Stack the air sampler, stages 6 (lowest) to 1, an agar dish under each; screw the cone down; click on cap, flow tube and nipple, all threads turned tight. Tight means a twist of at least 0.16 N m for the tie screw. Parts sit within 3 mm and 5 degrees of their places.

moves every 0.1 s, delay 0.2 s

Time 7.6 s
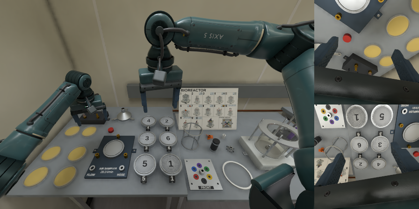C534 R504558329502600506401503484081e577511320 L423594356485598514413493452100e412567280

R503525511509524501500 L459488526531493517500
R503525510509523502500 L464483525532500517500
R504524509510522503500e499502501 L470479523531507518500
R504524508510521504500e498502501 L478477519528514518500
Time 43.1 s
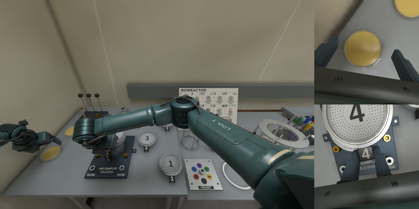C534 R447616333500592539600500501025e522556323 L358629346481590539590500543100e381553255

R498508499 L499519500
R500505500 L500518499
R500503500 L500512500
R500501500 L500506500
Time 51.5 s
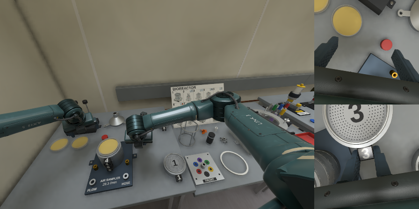C534 R483622344498592539600500505025e557555330 L408612358477590537585500553100e393542271

hold
hold
R497495497500499500500 L493505502
R493490492501497500500 L485511503500499500500
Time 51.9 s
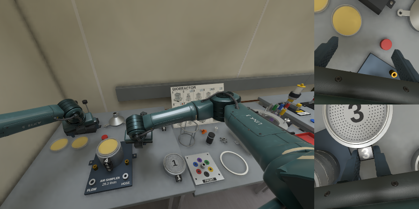C534 R483621344498592539600500505025e556555330 L408612358477590537585500552100e393542271

R487484487501495500500 L475519505500497500500
R483480483500494500500 L467525508501497500500
R482477482500494500500 L464528509500497500500
R483479483501494500500 L466526508500497500500
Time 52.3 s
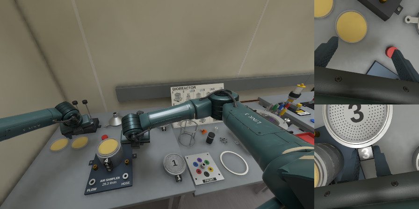C534 R479617340496592539600500510025e554554330 L400618359476590536584500555100e393545271

R487484487501496500500 L474520507501498500500
R491489491500497500500 L483513505501498500500
R496494496 L492506502
hold
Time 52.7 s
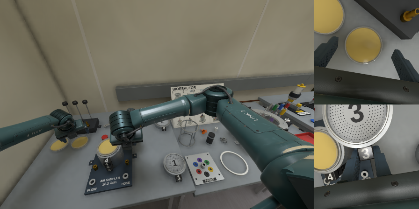C534 R472609333494592539599500517025e548550330 L387628363475590535582500558100e395553272

hold
R500500500
R499500499
R493500496
R486500491
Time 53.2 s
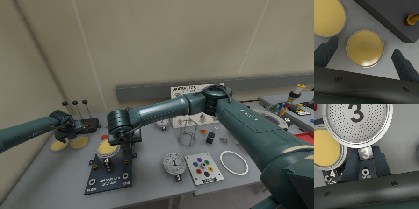C534 R472608333493592538598500518025e547550330 L386629363475590535581500558100e396555272

R475501484
R467501479
R462501476
R463502476
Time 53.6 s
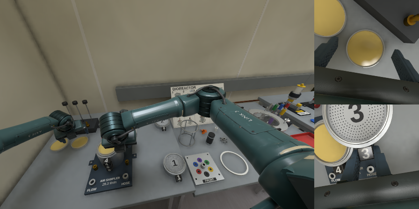C534 R466609329493592538598500518025e540551329 L386629363475590535581500558100e396554272

R473507483 L500504501
R484512490 L501510502
R493512496 L502517502
R498508499 L501519502
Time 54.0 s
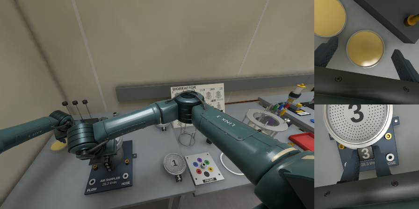C534 R451610320494592539598499518025e525553325 L386630363475590535581500558100e396555273

R500504500 L500516501
R501503500 L501511500
L500506500
hold
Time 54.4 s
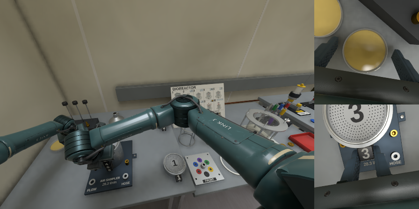C534 R449614319493592538598500518025e522555323 L386637364475590535581500558100e400560274

R500501500
hold
hold
R500501501
R500501502
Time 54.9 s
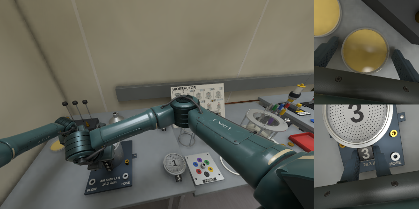C534 R449615319493592539598500518025e522555323 L386638364475590535581500558100e400561275

R499501503
R499501504
R499501504
hold
R500501502
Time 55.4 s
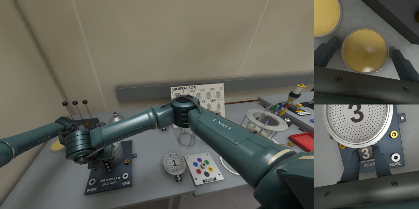C534 R449615320493592539598500518025e522555323 L386638364475590535581500558100e400561275

hold
hold
R500501502 L500500500
hold
R500501503
R500501502500500500517 L500500500500500500483
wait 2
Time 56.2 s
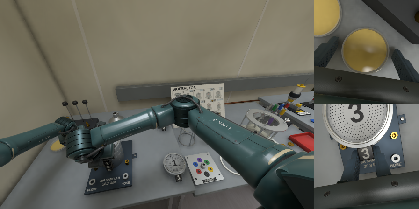C534 R449615321493592539598500518025e523555324 L386638364475590535581500558100e400561275

hold
R500498500 L500499500
R500491500 L501492500500501500500
R501481500500500500503 L502483499500502500497
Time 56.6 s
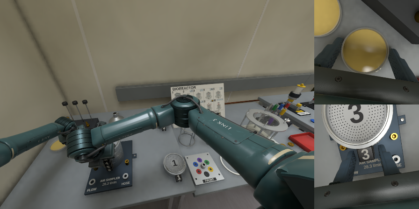C534 R449615321493592539598500518042e523555323 L386638364475590535581500558085e400560274

R507471502e506480505 L506471495500503500500
R515467505e515479508 L512462493500505500500
R530480510 L515457491500506500500
R544499515 L518455490500507500500
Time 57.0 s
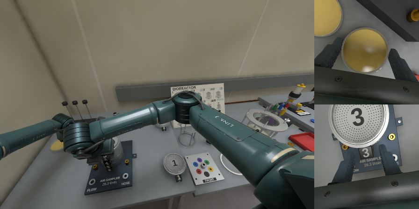C534 R450607321493592539598500518045e524550325 L387631363476590536583500556085e396556272

R549510521 L519455489499508500500
R547513524500501500500 L520455488499509500500e488471486
R542514528 L522458486500509500500
R539516533 L526461484500509500500
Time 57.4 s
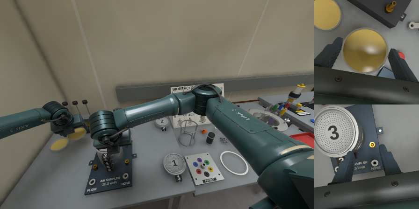C534 R467604328493592539598500518045e541548329 L395612358479590538588500547085e388544267

R535517538 L532472480500509499500
R532517541 L537483477499509499500
R529517542500501499500e528501496 L540496474499508500500
R527518543e522501496 L541506474500508500500
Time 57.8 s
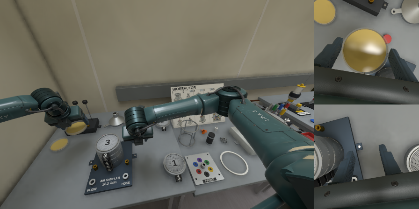C534 R485612343493592538599500517045e564551329 L408596350485590541594500533085e384533260

R526518544e518502496 L538511475500508499500
R526518543e515505496 L534512478499507499500
R525517543 L526509483499505500500
R526518543500501501500 L518507489500503500500
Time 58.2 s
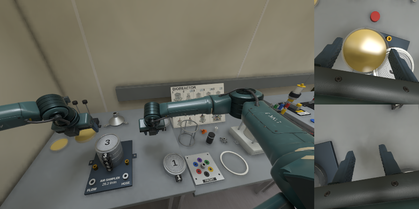C534 R496618360494592538599499516045e571552328 L423597341490590543597500523085e383533259

R524517542 L508503495
R522516538
R516511528
R511507518
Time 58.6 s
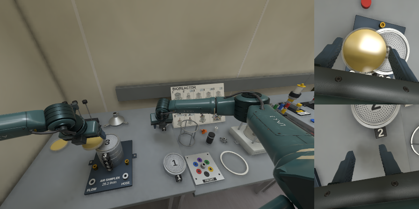C534 R507626378494592538599500515045e575555327 L431600335492590543598500518085e384534260

R505503509 L500500500
hold
hold
hold
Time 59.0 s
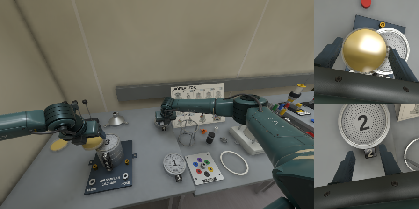C534 R512629387494592538599500516045e575556326 L431600335492590543598500518085e384534260

L506501502
L513501504
L522501506
R500501500 L527501507e518497520
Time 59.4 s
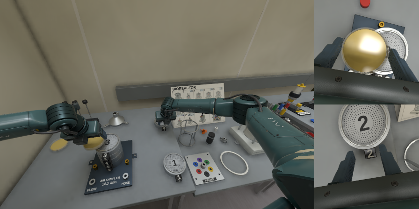C534 R512629387494592538599500516045e575556327 L433600336492590543598500518085e384534261

R502505498 L523504506
R503512496 L515507504
R503520496 L507509502
R501525497 L502507501
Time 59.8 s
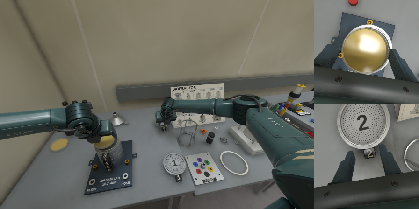C534 R512631387494592539599500516045e575557326 L443602339492590543598500518085e390534268

R501522498 L500506500
R500515499 L500504500
R500507500 L500502500
hold
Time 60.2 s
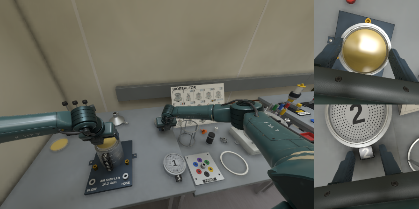C534 R513640386494592538599500515045e574561326 L444605339492590543598500518085e392536270

hold
hold
R500500500500499500470 L500500500500500500511
hold
R500500500500500500500
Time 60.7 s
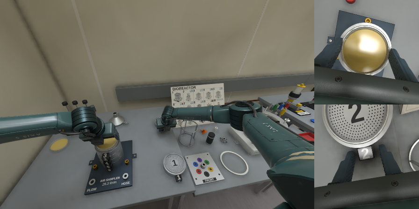C534 R513641386494592538599500516045e573562326 L444605339492590543598500518085e392536270

hold
hold
hold
R500495500 L500496500
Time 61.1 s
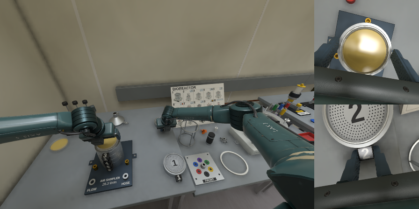C534 R513641386494592538599500516026e574562326 L444605339492590543598500518096e392536270

R500488500 L499488500
R495479495 L490483502500500500504
R487473484e504485502 L475484506501499500500
R480472475 L461488510502498500500
R475475468 L453492512502497500500
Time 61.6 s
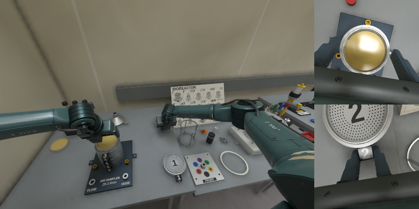C534 R512637384494592538599500516025e574560326 L442601339492590543598500518098e391534268

R472478465 L451495513502497501500
R471477465500499500500 L451496514502496501500e488499484
R472477465 L451497513502496501500
R472477464 L450497513502497501500
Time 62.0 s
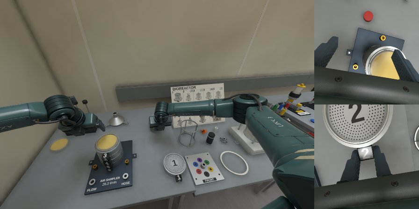C534 R501625370494592538599500516025e572554327 L421596345489589545597500523100e383534259

R473478464 L451501513502497501500
R472478464e478490505 L452506513503497501500
R472477465501499500500 L453513512503496501500
R472478464 L456521511503496501500
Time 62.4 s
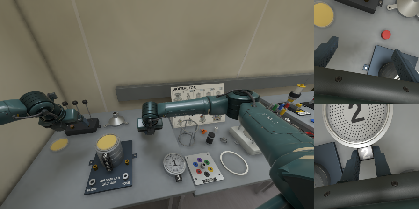C534 R491617356494592538599500517025e567553329 L402596350487587547596500527100e381535256

R473479465 L459527511502497501500
R475480468 L462531510502497501500
R479483473 L464534510503496501500
R485488481 L466536509503496501500
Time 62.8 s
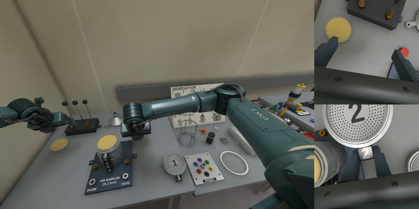C534 R479607341494592539599500517025e555549330 L382604355483586549595500532100e380541255

R492493489 L468536509502497501500
L470534509502497501500
R500499500500499501500 L475528507
L483520505502498500500
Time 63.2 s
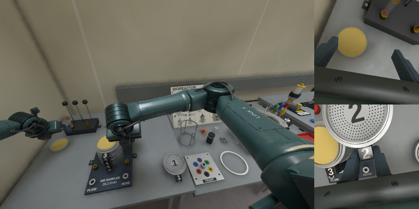C534 R472602332494592539598499517025e547547330 L367619358480584551593500537100e383551259

L491511503
hold
hold
L500500500
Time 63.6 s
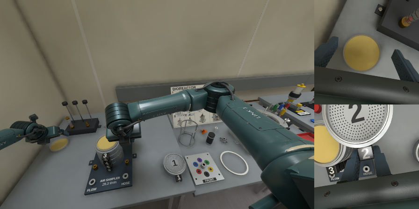C534 R472602332493592538598500518025e548547330 L359629360478583552592500539100e387558263

hold
hold
R493500496
R485500492
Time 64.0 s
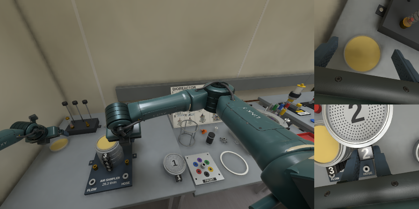C534 R472602332493592538598500518025e548547330 L359629360478583552592500539100e387559263

R474501487
R466501482
R461502479500500500500
R462503480
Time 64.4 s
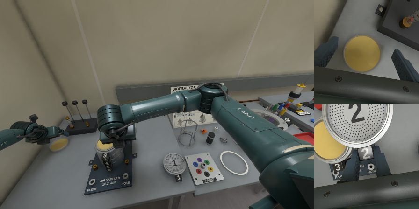C534 R466602329493592538598500518025e541547329 L359629360478583552592500539100e387559263

R472507486500500500500 L500504499
R484511492 L500510498
R494511497 L500516498
R499508499 L501519498
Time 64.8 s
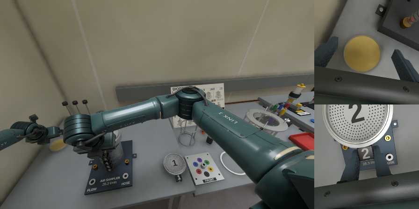C534 R451604322494592538598499518025e525549325 L359629360478583552592500539100e387559263

R500505500 L501517499
R500503500 L500511500
L499506499
hold
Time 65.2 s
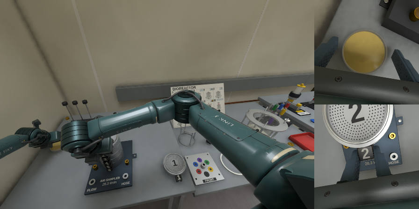C534 R449608321493592538598500518025e523551324 L359637360478583552592500539100e390563264

L500500500
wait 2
R501501499
R501501498e499497500
R501501498
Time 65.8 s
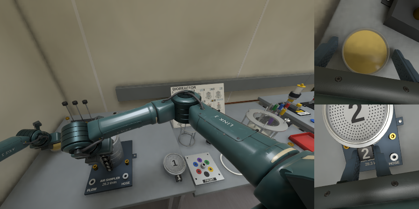C534 R449608321493592539598500518025e523551324 L359638359478583552592500539100e390564264

hold
hold
R500501499499500500517 L500500500500500500483
hold
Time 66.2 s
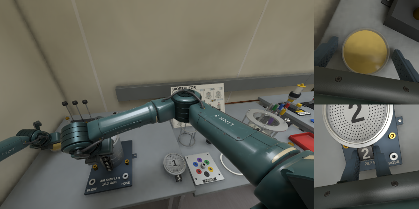C534 R449608320493592539598500518025e523550324 L359638359478583552592500539100e390564264

R500501500
hold
R500498500 L500498500
R500491500 L501491500
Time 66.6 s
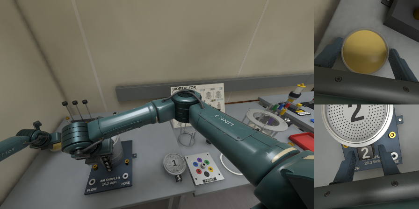C534 R449609320493592538598500518042e523551324 L359638359478583552592500539085e390564264

R501482500500500500503 L504481500
R506473498 L516472500500501500500e487474492
R514470495499501499500 L529466499500503500500
R529486491497501499500 L537463498500503500500
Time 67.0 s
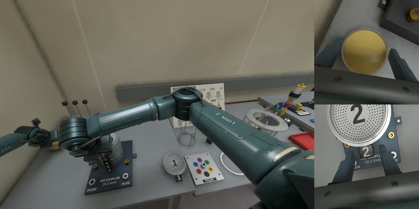C534 R450603320493592538598500518045e523549324 L360633359478583552592500539085e388561263

R541505489495500499500 L539463498499503500500
R548513494495500499500 L540463499499504500500
R550512499495500499500 L540462499500504500500
R551516500494501499500 L540462499500503500500
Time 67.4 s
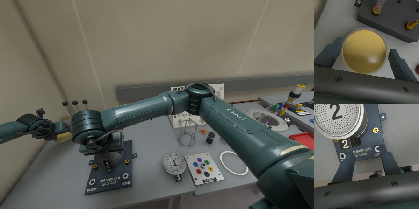C534 R463600316494594533598500518045e532547328 L376617359480583553594500535085e383549259

R549520500494501499500 L540463499500503499500
R547523500495500498500 L541464498500504499500
R546525500495500498500 L541466495499504500500e504479503
R545526499495501499500 L544470490499504500500
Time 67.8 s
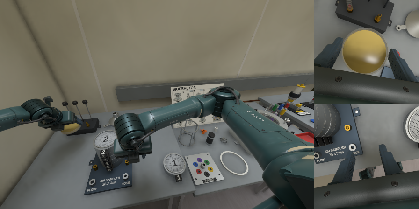C534 R484607316495597525599501517045e553551330 L393601359483582554595500530085e382540258

R546527499495501499500e548507488 L546477484500504500500
R545527499495500499500e547504485 L546487477500504500500
R544526499495500499500 L543496471500504500500
R542525499496500499500 L539505468500504500500
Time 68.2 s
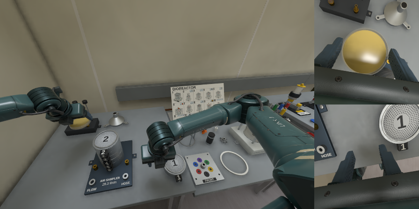C534 R504618315497598518599500516045e574555327 L412589353486582555597500524085e383533259

R539523499496500499500 L533510468500503499500
R530518499497500499500 L523512475499502499500
R519511500498500499500 L514510483499502500500e500500500
R509505500 L507506491
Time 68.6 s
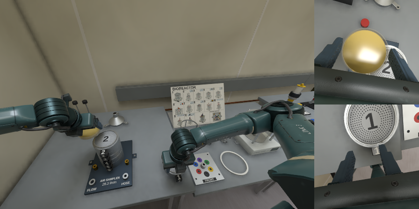C534 R521628315498599511599500516045e593557318 L428591340489582556598500519085e382532258

hold
R500500500
hold
L501500501
L506500501
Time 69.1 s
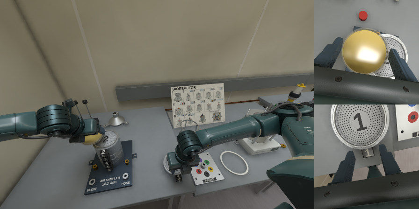C534 R525630314498599510599500516045e598557315 L431593337490583555598500518085e382532258

L513501501
L521501502500500499500
R500501499 L526502503
R500505495 L523505503
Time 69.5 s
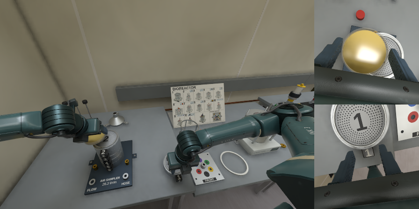C534 R525630314498599510599500516045e598557315 L435594337490583555598500518085e384532259

R500510491 L516508502
R500519492 L507508501
R500525494 L502507500
R500523496 L500506500
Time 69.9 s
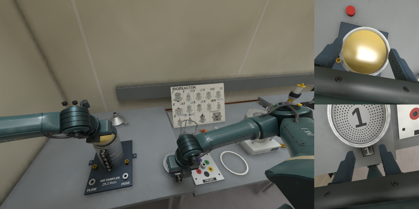C534 R525633312498599510599500516045e597558315 L444596339491583555598499518085e389533266

R500516499e495505501 L500504500
R500508500 L500502500
hold
hold
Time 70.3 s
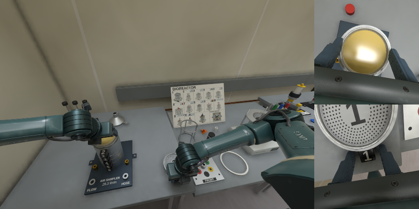C534 R525642311499599510599500516045e596563315 L444598339491583555598499518085e389535267

R501500500
R500500500500500500470 L500500500499500500511
R500500500
L500500500
hold
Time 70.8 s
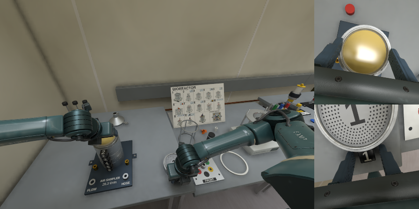C534 R525642311498599510599500516041e596563315 L444598339490583555598499518088e389535267

hold
hold
R500498500 L500499500
R500491500 L499491500e498492497
R497481502 L496483501e497489495
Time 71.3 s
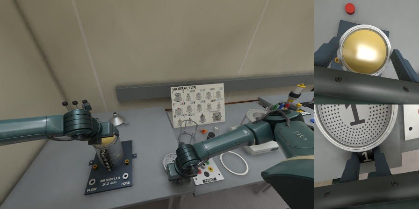C534 R525642311498599510599500516025e596563315 L444598339490583555598499518096e389535267

R485472507 L481482505499500499500e491491488
R472468512 L464486510497500499500e486493482
R463467516 L452491513495500499500
R460468518500499500500 L449495513494500499500
